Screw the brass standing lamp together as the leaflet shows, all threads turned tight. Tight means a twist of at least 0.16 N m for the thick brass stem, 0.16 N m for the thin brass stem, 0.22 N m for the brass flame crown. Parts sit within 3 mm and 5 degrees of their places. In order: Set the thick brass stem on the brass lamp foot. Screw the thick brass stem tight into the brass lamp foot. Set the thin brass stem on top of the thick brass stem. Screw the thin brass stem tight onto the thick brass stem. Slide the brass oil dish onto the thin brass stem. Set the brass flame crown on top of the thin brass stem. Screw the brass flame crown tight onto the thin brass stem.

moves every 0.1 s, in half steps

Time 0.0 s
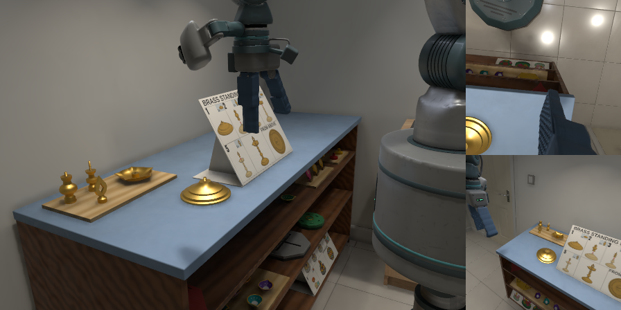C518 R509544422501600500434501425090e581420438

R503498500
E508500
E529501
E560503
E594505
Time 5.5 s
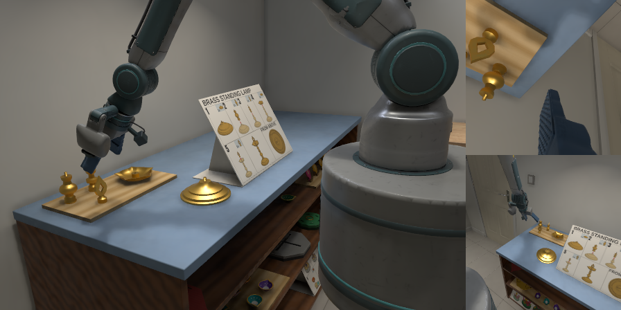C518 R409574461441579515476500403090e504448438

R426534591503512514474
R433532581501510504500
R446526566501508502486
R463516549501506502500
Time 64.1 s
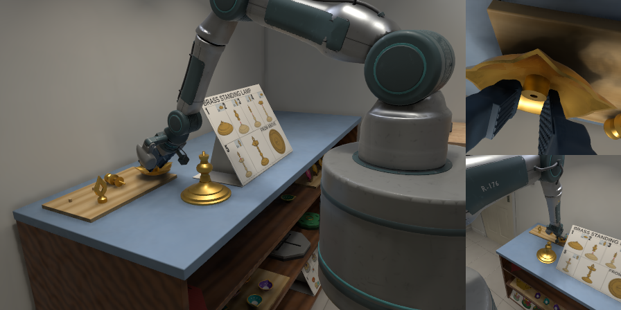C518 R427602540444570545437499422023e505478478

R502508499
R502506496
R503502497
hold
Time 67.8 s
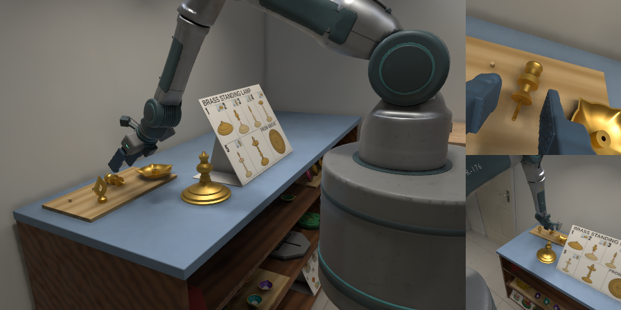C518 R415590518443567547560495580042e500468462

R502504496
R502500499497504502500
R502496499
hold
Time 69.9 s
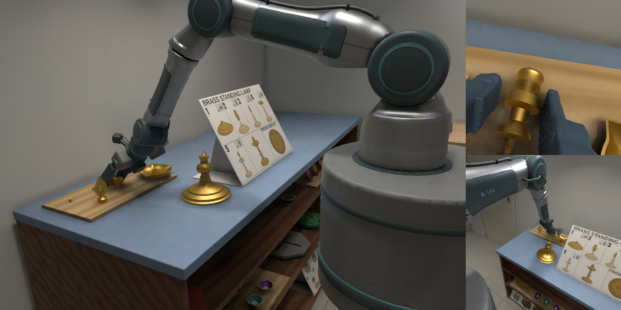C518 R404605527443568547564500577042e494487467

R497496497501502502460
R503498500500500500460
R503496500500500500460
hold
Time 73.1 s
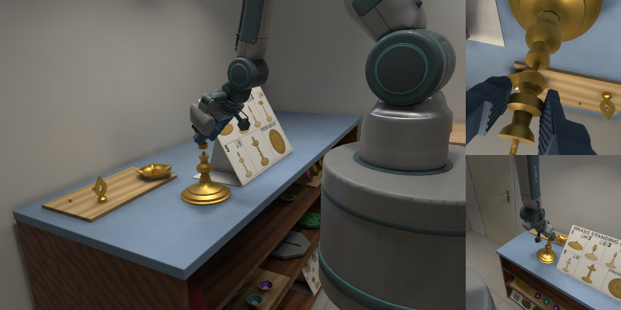C518 R474569500446574540439499421032e533432455

R503498498
R503502498
R505506496
R503508498
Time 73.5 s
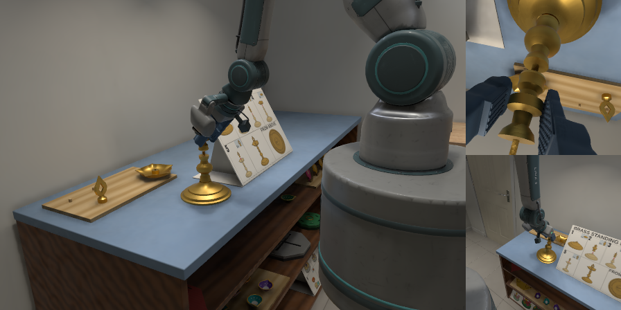C518 R474570499447574540439499421032e532432455

R503508498
R502508499
R502508499
R503508498
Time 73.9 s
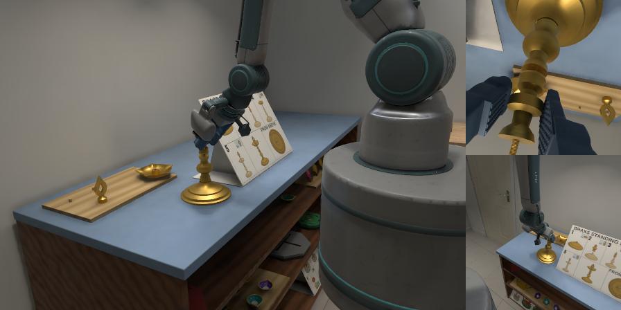C518 R474572499446574541439499421032e531434456

R503506498
R503500498
R503496498
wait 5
R502496496502500499510
hold
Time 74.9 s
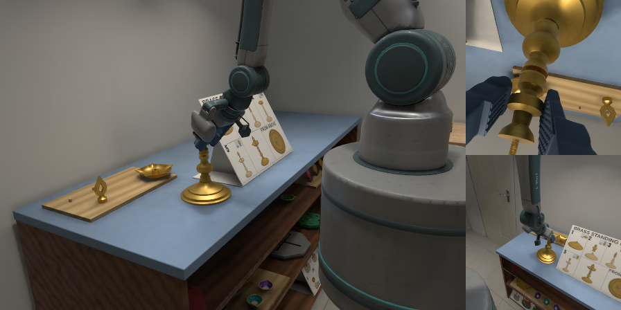C518 R474573500446574540439499421033e530434457

hold
hold
hold
hold
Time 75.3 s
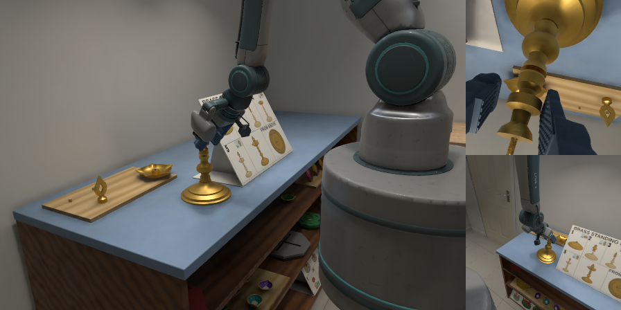C518 R474573499446574541439500421043e530434457

hold
R502498499
R500500497496500495500
R500502497489500483500
R498502497483500475500
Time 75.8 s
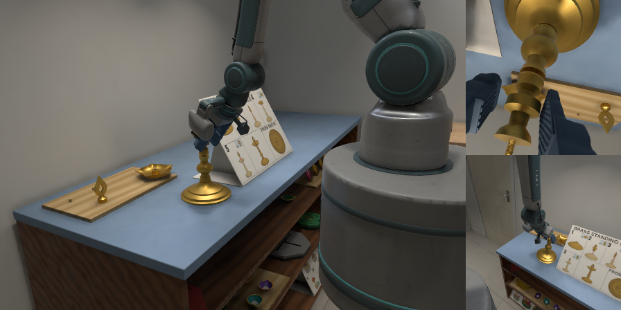C518 R474574499452579537439501421043e530434456

R500502497481500475500
R502504499482500476500
R500504497482498476500
R500504497478498471500
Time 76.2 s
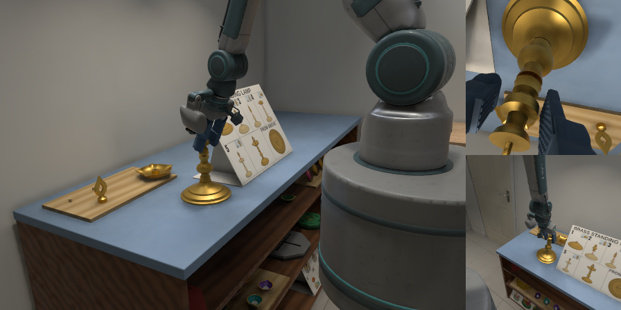C518 R473575499467591526440501420043e531433455

R502504499471498462500
R504506499469492456500
R506506495470478457500
R508504494480460465500
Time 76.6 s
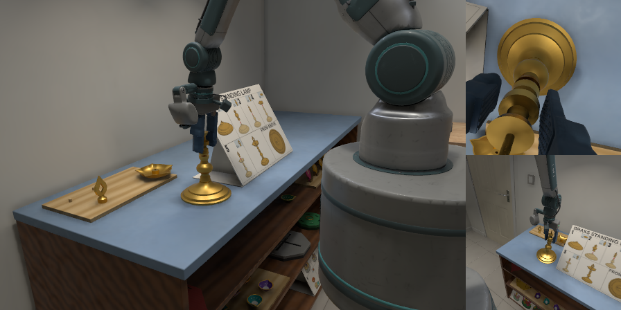C518 R474576499494600505449501414043e527437459

R512500492489440479500
R512498493494438489500
R509498496499462496500
R504498499
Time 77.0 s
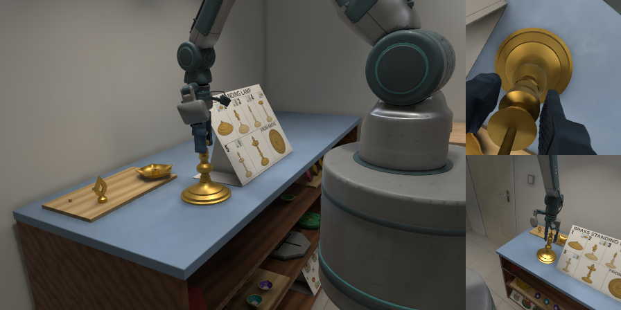C518 R476576498500600501480501402043e525440460

hold
hold
R502498502
R503498505498500500485
hold
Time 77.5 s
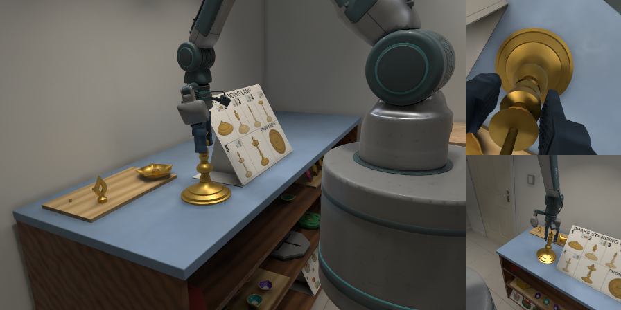C518 R476576498500600500480500402043e525440461

hold
hold
hold
hold
R502498498500506500500
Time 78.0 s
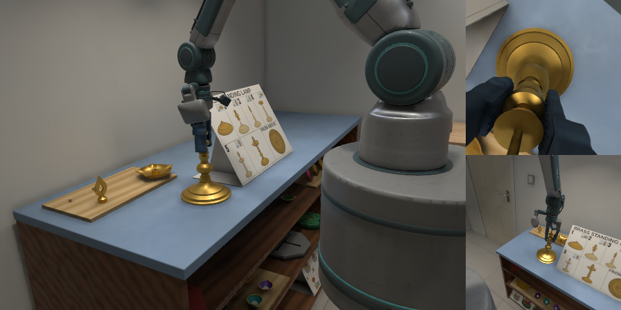C518 R476576499500600500480500402031e525440461

R498498498500534500500
R492498502500564500500
R490498503500588500500
R490498507500600500500
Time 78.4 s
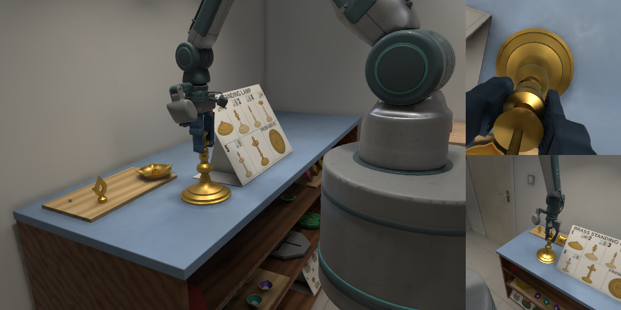C518 R474577500501600500444500417031e524441461

R491498508501606502500
R493498510500606503500
R495498511501606503500
R499498513499604502500
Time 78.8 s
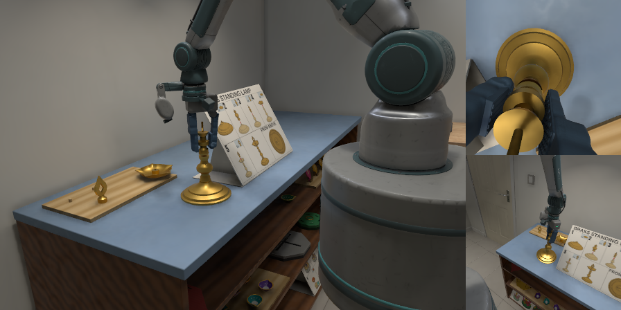C518 R473577502500600500403500477031e523442463

R501498513500596502500
R502498510500584500500
R503498506500552500500
hold
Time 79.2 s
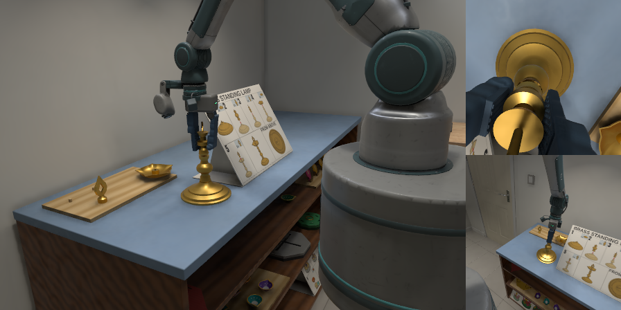C518 R473577504500600499406500534031e523443464

hold
hold
R501498497503500501511
R499498498503496501500
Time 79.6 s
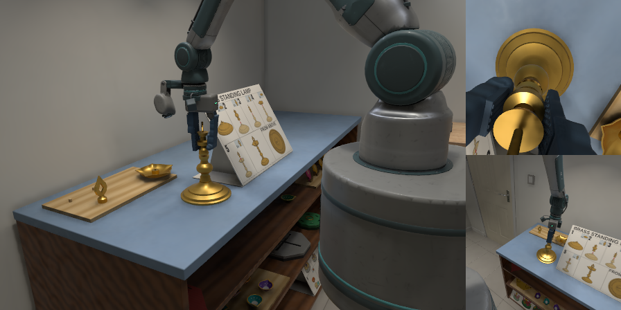C518 R473577504500600500406500534036e523443464

R498498494500472500500
R494496489500442500500
R496496485500412500500
R499496480500394500500
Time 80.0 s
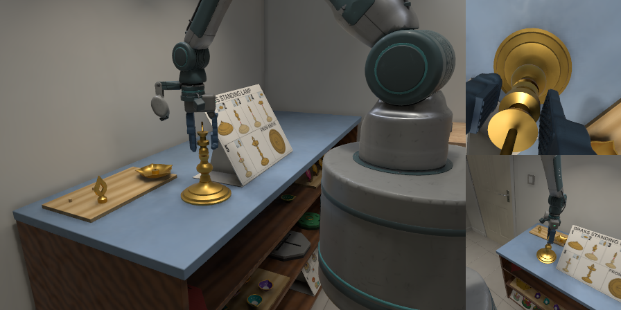C518 R472576502500600500401500489042e523442463

R504498480500384500500
R511498480500382500500
R514498482500382500500
R518498486500382500500
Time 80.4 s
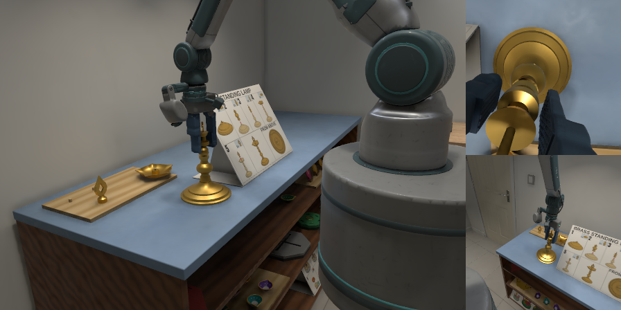C518 R473577499500600500442500419042e523441461

R522498489500382500500
R524498493500382500500
R523496499500382500500
R522498504502382498500
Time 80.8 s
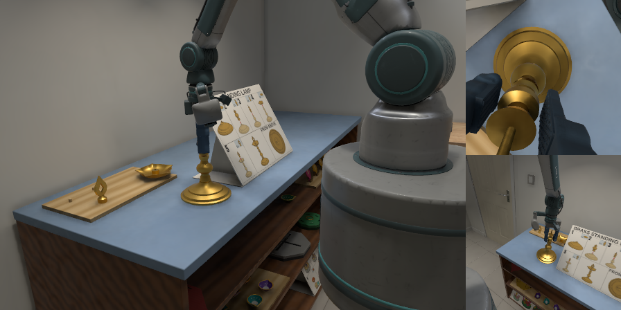C518 R478576498500600500522500402042e526439460

R521498506502382498500
R520498509501382498500
R517496515500382500500
R513496518500382500500
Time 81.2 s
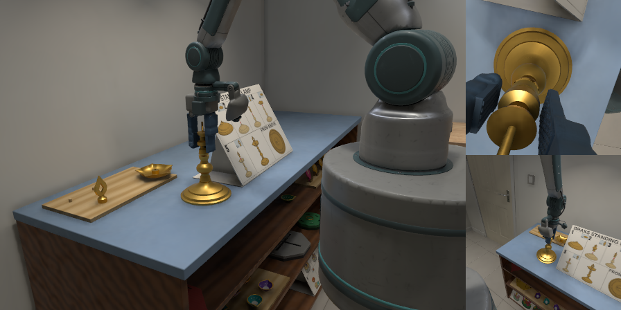C518 R481577500500600500582500442042e527439462

R508498519502382499500
R503498518502384499500
R497498517502392500500
R494498514500406500500
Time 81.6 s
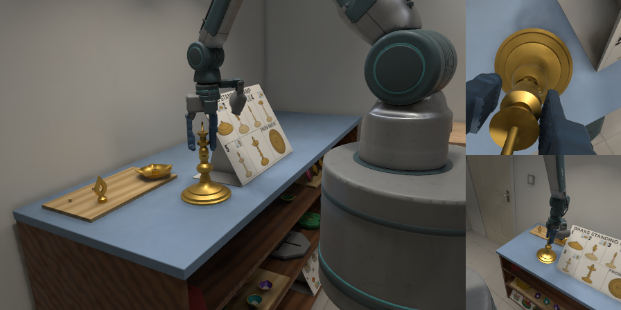C518 R481577504500600500596500528042e528439463

R495498507500442500500
R497498501500476500500
hold
hold
hold
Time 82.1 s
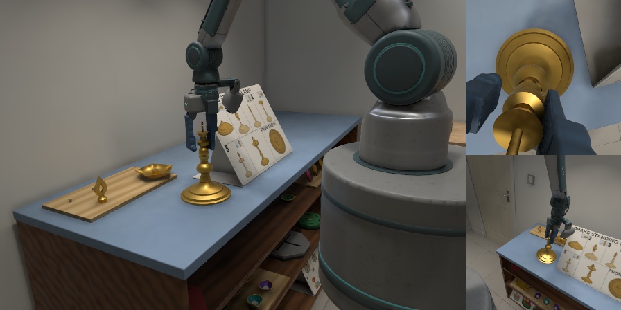C518 R480577505500600500589500545042e527440464

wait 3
R501498498
hold
hold
R501498498500500500486
hold
hold
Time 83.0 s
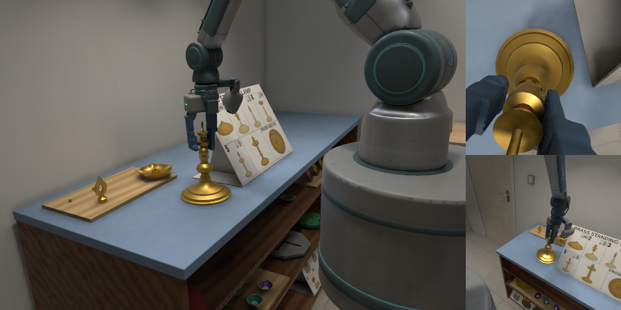C518 R480577505500600500589500545031e527440464

hold
hold
hold
R503498495502520501496
R505498489502554501500
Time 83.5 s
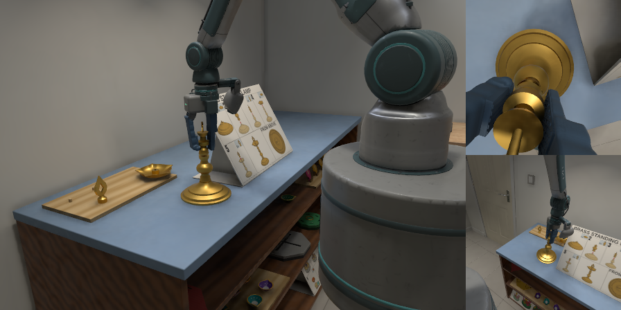C518 R480577505500600500591500541031e527440464

R505498485499586502500
R503498482498604501500
R501498480498612500500
R497498480498616500500
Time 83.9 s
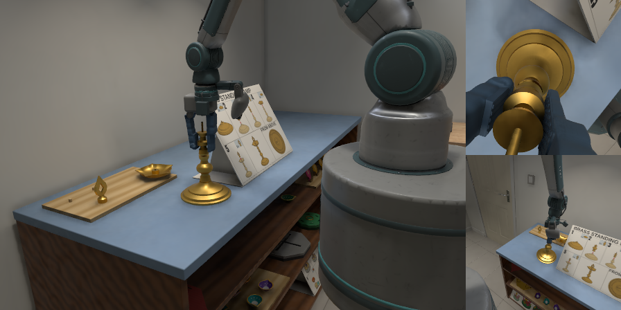C518 R481577502500600501596500473031e527439462

R493498481498616501500
R490498485498616501500
R489498486498616501500
R486498489499616502500
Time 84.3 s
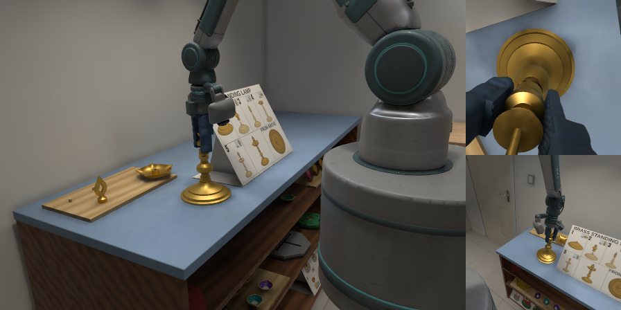C518 R478577499500600501536501407031e526439461

R486498493499616502500
R485498496498616501500
R486498499498616502500
R486498502498616500500
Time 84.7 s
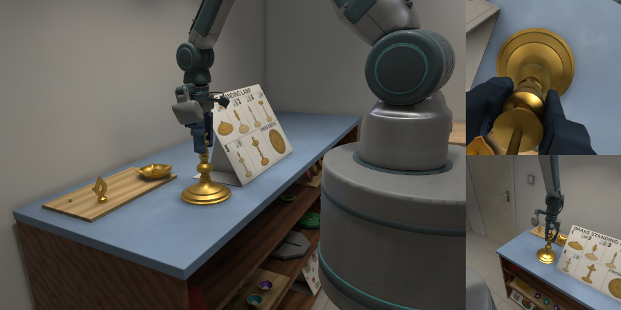C518 R475577499500600500456501410031e524440461

R487498505498616501500
R489498509499616503500
R493498510500616503500
R497498512499618502500
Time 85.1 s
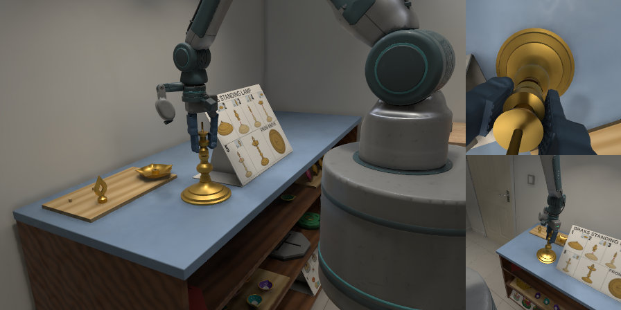C518 R473577501501600500408501461031e523442462

R499498513499612502500
R502498511500602502500
R502498508500574502500
R502498502500538502500
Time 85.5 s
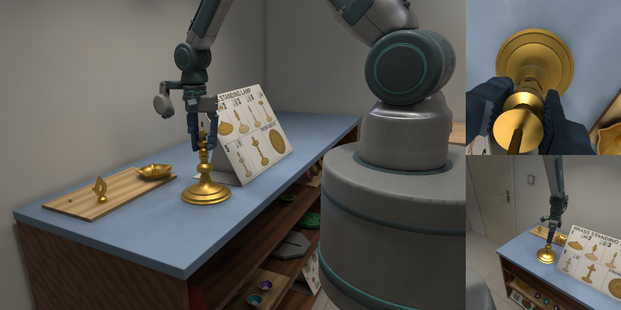C518 R473577504500600499405500532031e523443464

hold
hold
R501498497500500500500
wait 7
R501498497500500500511
hold
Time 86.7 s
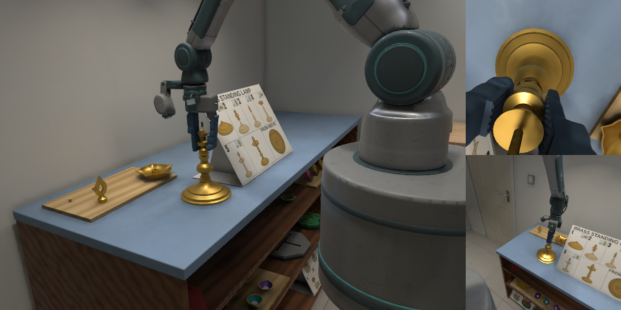C518 R473577504500600499406500534031e523443464

R500498496500496500500
R498498494502472499500
R495498491502442499500
R496496485500412500500
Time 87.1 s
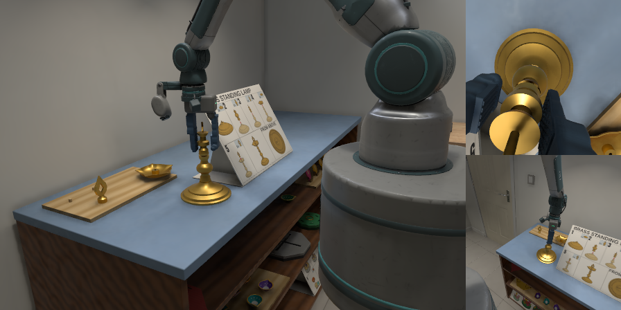C518 R472577503500600500400500508042e523443463

R499496480500392500500
R504496480500384500500
R511498480500382500500
R515500482500382500500
